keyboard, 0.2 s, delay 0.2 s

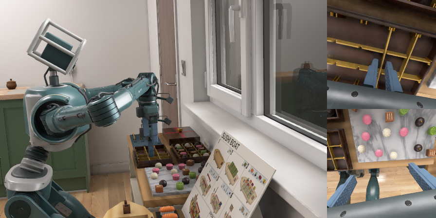R -67 381 1554, 1 100 -1, 30 -1 -95, 110. L -77 513 1778, 0 100 0, 14 0 -99, 16. Base. Camera 544, -1 18 98, 100 5 0

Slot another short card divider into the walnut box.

L> a1 r22 w6 e1 z6
